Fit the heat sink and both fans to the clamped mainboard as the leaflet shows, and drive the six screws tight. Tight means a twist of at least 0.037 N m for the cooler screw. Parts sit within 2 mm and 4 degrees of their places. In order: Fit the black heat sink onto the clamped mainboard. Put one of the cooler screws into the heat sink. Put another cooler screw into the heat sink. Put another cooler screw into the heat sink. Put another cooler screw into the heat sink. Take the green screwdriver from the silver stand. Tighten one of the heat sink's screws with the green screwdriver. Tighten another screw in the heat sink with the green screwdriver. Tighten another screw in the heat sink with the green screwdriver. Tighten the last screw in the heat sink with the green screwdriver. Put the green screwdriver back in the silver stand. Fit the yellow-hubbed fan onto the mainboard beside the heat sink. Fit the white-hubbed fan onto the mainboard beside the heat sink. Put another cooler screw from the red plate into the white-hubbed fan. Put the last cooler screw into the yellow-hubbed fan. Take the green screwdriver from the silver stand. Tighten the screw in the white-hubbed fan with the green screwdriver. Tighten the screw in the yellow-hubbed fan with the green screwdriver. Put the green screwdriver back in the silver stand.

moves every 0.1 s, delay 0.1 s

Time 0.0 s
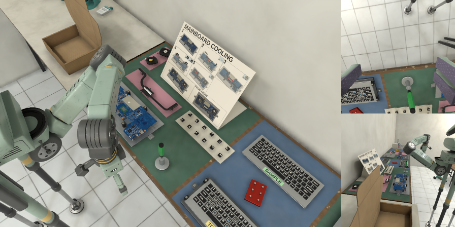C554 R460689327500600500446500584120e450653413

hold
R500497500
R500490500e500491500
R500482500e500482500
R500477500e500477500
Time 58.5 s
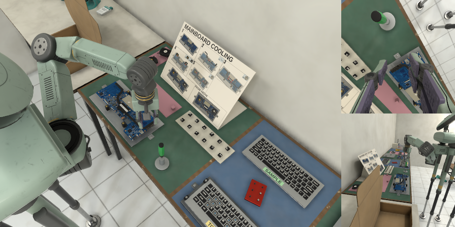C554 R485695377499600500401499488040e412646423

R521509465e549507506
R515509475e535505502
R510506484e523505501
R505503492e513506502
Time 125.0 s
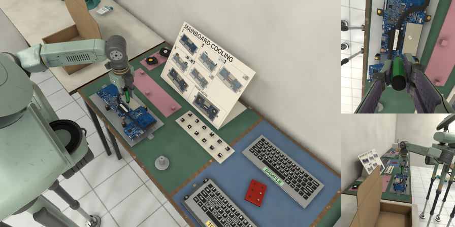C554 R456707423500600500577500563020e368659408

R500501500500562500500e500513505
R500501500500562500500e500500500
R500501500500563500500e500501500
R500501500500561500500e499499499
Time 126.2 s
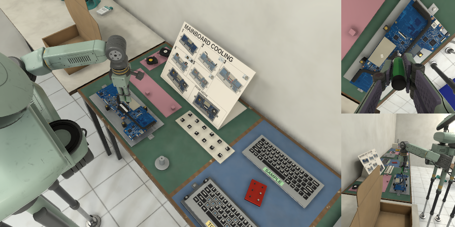C554 R456707423500600500465500406020e368662410

R500501500500562500500e500498499
R500501500500562500500e501504502
R500501501500563500500e499500500
R500501501500561500500e500502501
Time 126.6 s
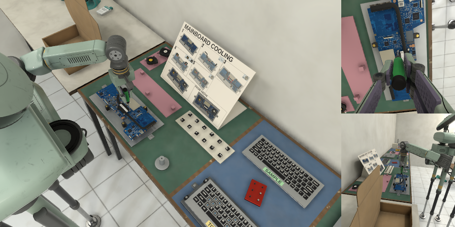C554 R456707423500600500406500466020e368662410

R500501501500563500500e499500500
R500500500501559500500e499501500
R500498500501536500500e499496498
R500496500500507500500
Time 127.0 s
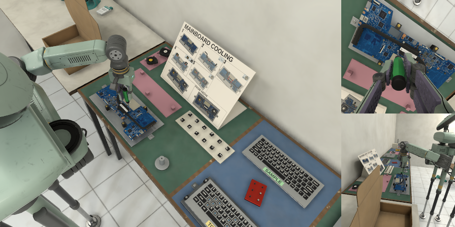C554 R456707423500600500411500546020e368662410

R500496500500474500500
R500498500500452500500
R500500500500441500500e497470485
R500500500500440500500e500483492
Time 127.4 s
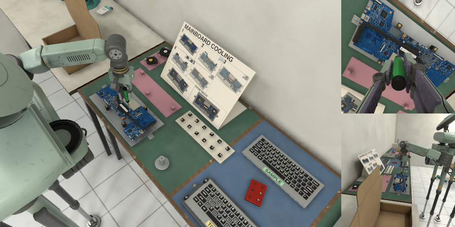C554 R456706423500600500400500507020e368654406

R500500500500439500500e499496498
R501500500500439499500e499502500
R500500500500439500500e500501500
R500500499500438500500e500497498
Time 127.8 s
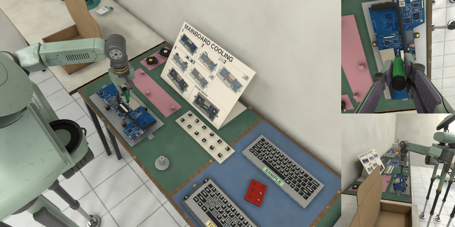C554 R456706423500600500430500429020e368653405

R500499500500439500500e500500500
R500499500500439500500e500503502
R500500500500438500500e500500500
R500501500500438500500e501500500
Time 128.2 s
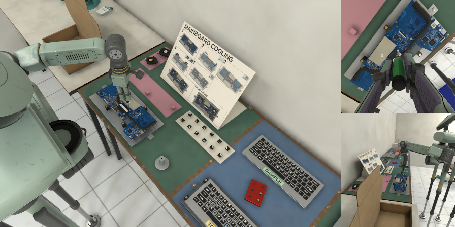C554 R456706423500600500507500400020e368653405

R500500500500438500500e501496498
R501499500500438500500e500499500
R500500500500438500500e501503502
R500500500500439500500e500501500
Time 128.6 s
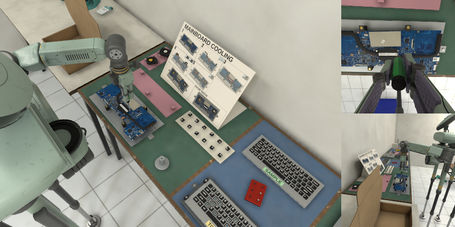C554 R457706423500600500581500442020e368652405

R500500500500439500500e500502501
R500500500500439500500e501497499
R500500500500440500500e499498499
R500500500500439500500e501497499
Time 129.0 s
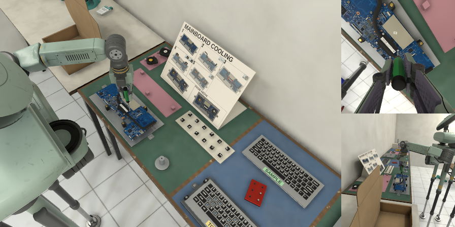C554 R456706423500600500597500523020e368652405

R500500500500438500500e500504502
R500500501499443500500e500498499
R500500501499463500500
hold
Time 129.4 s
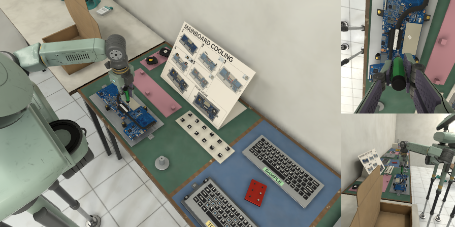C554 R457706423500600500550500587020e368651405

R500500499500497500500
hold
hold
R500502500
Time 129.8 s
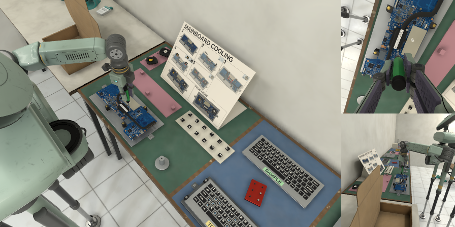C554 R456706423500600499544500590020e368650404

R500504501500504500500
R500504500501524500500
R500502500501546500500
R500501500500560500500e502531515
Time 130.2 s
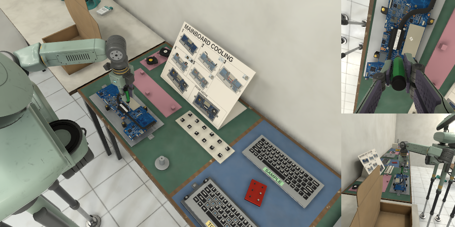C554 R456707423500600500570500571020e368655406

R500501500500562500500
R500501500500561500500e501514506
R500501500500562500500e500503501
R500501500500563500500e499499499
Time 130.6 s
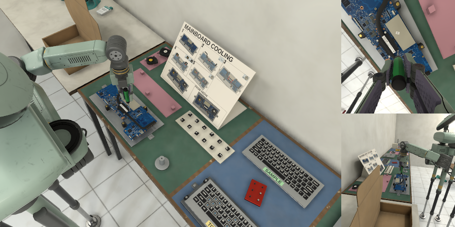C554 R456707423500600500600500492020e368662410

R500501500500561500500e499504501
R500501500500561500500e500502501
R500501500500560500500e500500500
R500501500500546500500e500495498
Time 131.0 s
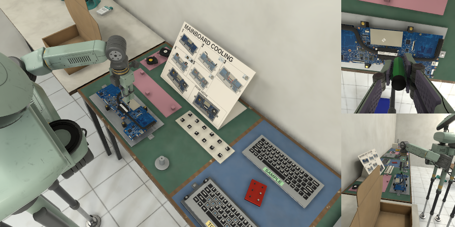C554 R456707423500600500560500420020e368662410

R500501500500532500500
R500501500500522500500
R500501500500521500500
R500501500500520500500e499499499
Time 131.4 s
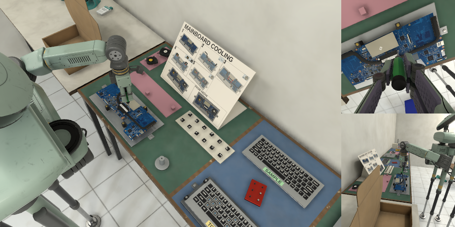C554 R456707423500600500525500403020e368663410

R500501500500523500500e499491496
R500501500500536500500e501497499
R500501500500551500500e500500500
R500501500500560500500e501505502
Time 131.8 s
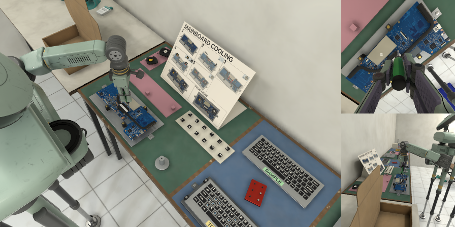C554 R456707423500600500475500403020e368662410

R500501500500562500500e500500500
R500501500500563500500e500500500
R500501500500562500500e500502501
R500501500500562500500e499498499
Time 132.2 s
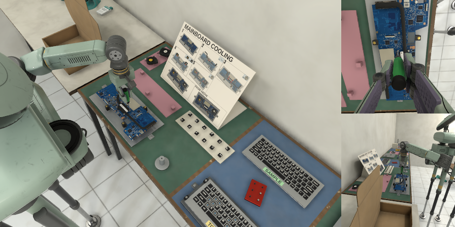C554 R456707423500600500410500457020e368662410

R500501501500561500500e500502501
R500501501500561500500e499498499
R500500501500558500500e501503502
R500498500501535500500
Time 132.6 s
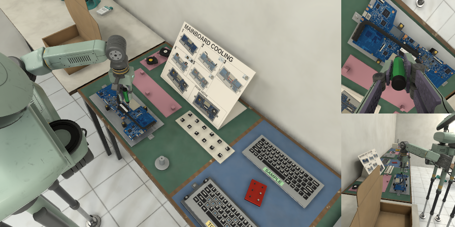C554 R456707423500600499408500539020e368662410

R500496500501507500500
R500496500500474500500
R500498500500452500500
R500500500500441500500e498479490
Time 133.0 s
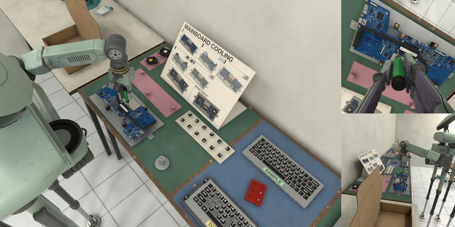C554 R456706423500600500402500518020e368658408

R500500499500439500500
R500500500500438499500e499489493
R500500500500438500500e499491495
R500500500500440500500e500500500
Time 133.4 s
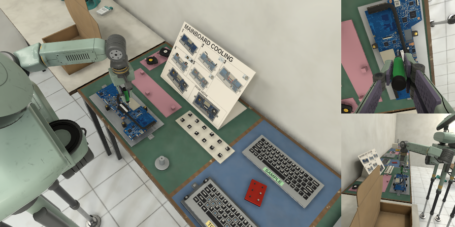C554 R456706423500600500423500436020e368653405

R500499500500440500500e500498499
R501500500500438500500e500500500
R500500500500438500500e500504502
R500500500500439500500e500500500
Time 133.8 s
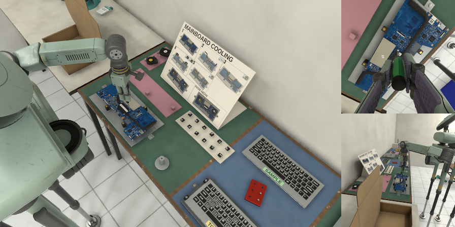C554 R456706423500600500498500400020e368653405

R500500500500439500500e500500500
R500500500500438500500e500498499
R501500500500438500500e500499500
R500500500500439500500e500502501
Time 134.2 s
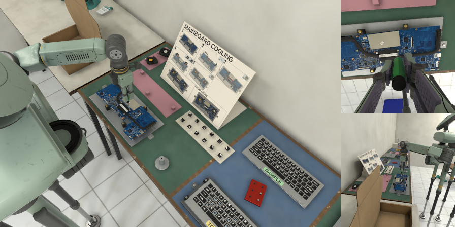C554 R456706423500600500575500434020e368652405

R500500500500440500500e500500500
R500500500500438500500e500500500
R500499500500438500500e501499500
R500500500500438500500e501500500
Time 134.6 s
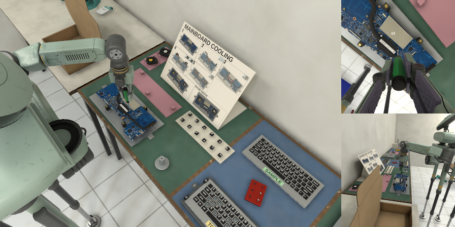C554 R457706423500600500599500513020e368652405

R500500500500438500500e501500500
R500500500500440500500e501500500
R500499501500442500500e501492496
R500500501500463500500
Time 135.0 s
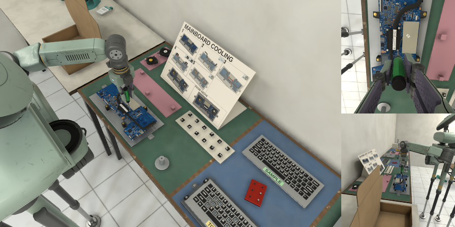C554 R457706423500600500556500583020e368651405

R499500500500485500500
hold
hold
R501502500
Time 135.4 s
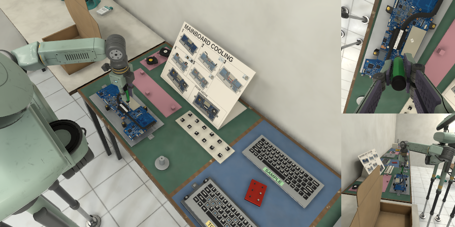C554 R456706423500600500544500590020e368650404

R501504500500504500500
R500504500500523500500
R500502500500544500500
R500501500500556500500e501529514
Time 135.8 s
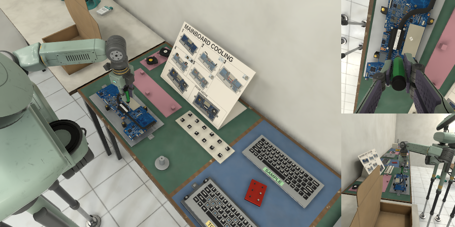C554 R456707423500600500569500573020e368654406

R500501500500560500500
R500501500500560500500e501518508
R500501500500560500500e501509504
R500501499500559500500e500503501
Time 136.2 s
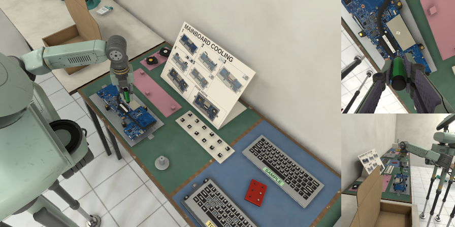C554 R457707423500600500600500497020e368662410

R500501500500559500500e500503501
R500501500500559500500e499497498
R500501500500559500500e501502501
R500501500500559500500e500500500
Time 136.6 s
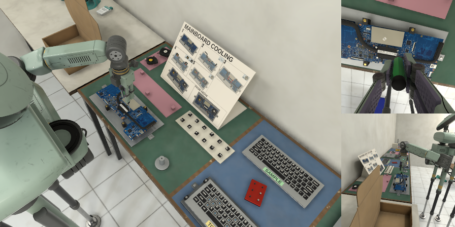C554 R456707423500600500565500424020e368662410

R500501500500559500500e500505502
R499501500500558500500e500499499
R499501500500559500500e500501500
R499501500500560500500e499497498
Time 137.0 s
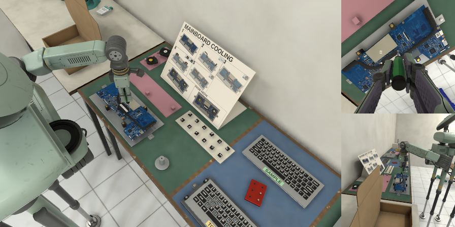C554 R456707423500600500489500401020e368662410

R500501500500561500500e501502501
R500501500500560500500e501499500
R500501500500560500500e501497499
R500501501500559500500e500500500
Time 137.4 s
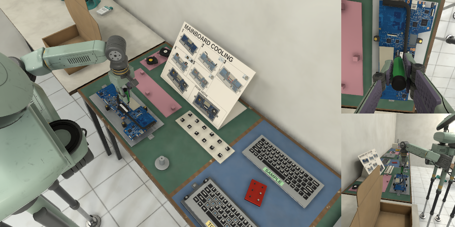C554 R456707423500600500418500443020e368662409

R500500500500500500500e500500500
hold
hold
hold
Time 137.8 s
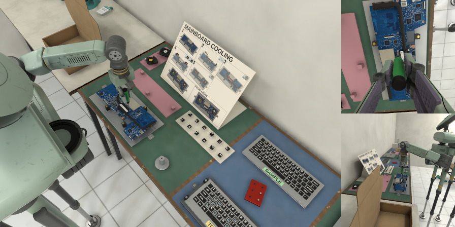C554 R456707423500600500418500443020e368662409

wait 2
R500496500
R500493500500499500500
R500492500
R500495500500496500500
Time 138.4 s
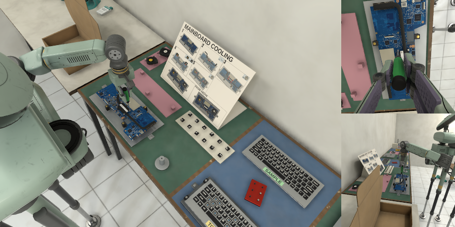C554 R456706423500600500419500442020e368661409

R498497502500478500500
R496499505500457500500
R495500506500446500500
R495500506500444500500
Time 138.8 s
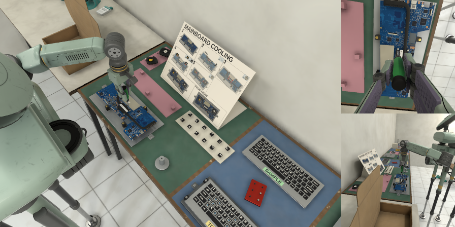C554 R455705424500600500448500415020e367654405

R495500506500444500500e497490492
R494500506500443500500e497502498
R495500506500444500500e497503499
R495500506500444500500e498500498
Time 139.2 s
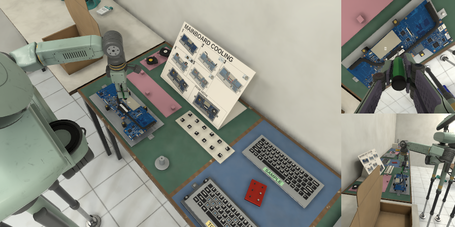C554 R453705427500600500524500403020e366652403

R495500506500443500500e498497496
R495500506500443500500e498500498
R495500506500442500500e498498497
R495500506500444500500e498504500
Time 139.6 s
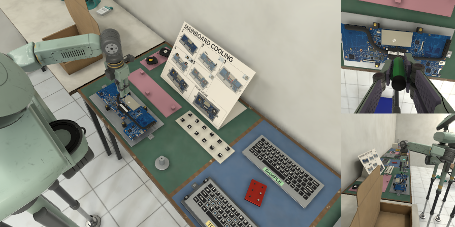C554 R451705429500600500587500450020e365651402

R495500506500444501500e498499498
R495500506500443501500e498503500
R495500506500444500500e498497496
R495500506500443500500e497502498
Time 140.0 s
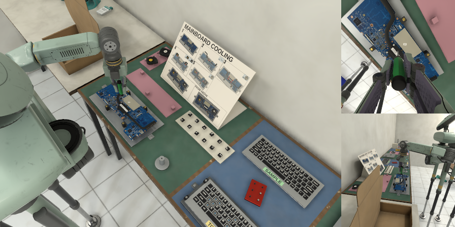C554 R449705431500600500596500527020e364652401

R494500506500443500500e498497496
R495501506500444500500e498502499
R495502506500447500500e499499498
R497502505500454500500e500493496
